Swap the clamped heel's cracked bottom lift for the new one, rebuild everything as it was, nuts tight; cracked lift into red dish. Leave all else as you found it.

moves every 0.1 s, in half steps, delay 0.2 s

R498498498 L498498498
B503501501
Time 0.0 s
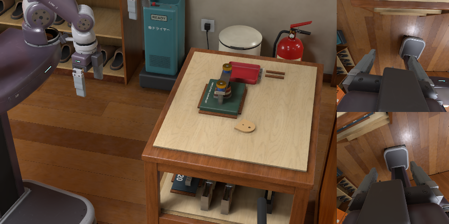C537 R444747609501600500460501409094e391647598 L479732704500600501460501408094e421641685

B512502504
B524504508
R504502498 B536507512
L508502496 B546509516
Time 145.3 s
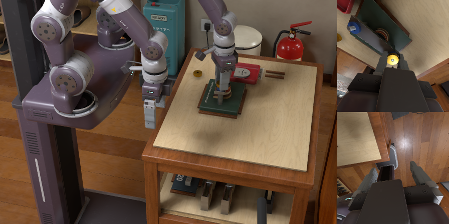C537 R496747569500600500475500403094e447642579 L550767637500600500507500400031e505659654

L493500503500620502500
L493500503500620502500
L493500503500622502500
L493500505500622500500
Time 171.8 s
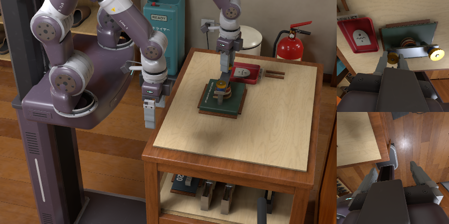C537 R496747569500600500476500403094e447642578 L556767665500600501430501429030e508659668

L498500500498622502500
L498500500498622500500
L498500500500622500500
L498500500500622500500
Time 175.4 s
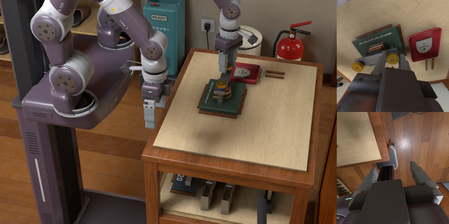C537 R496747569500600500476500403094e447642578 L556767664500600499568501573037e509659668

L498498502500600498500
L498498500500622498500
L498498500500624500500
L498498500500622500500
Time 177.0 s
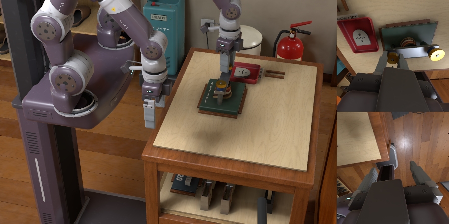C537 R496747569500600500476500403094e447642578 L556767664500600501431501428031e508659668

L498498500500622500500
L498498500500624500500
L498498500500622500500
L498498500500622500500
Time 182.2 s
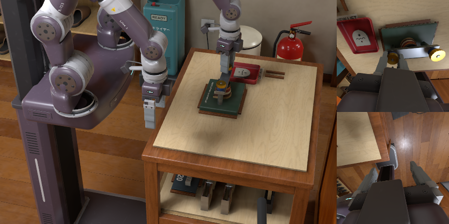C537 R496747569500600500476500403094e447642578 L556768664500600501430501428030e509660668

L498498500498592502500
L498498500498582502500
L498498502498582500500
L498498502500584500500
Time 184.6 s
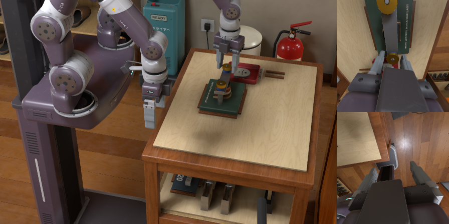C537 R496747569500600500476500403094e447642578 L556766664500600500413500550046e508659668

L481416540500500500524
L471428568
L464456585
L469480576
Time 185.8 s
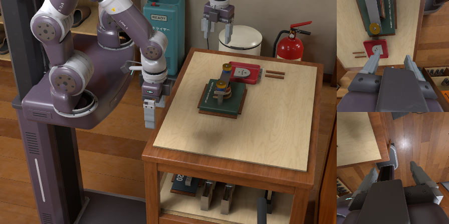C537 R496747569500600500476500403094e447642578 L548749684500600500413500550070e494649677

hold
hold
hold
hold
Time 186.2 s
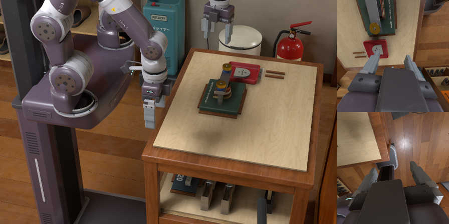C537 R496747569500600500476500403094e447642578 L548749684500600500413500550070e494649677

done
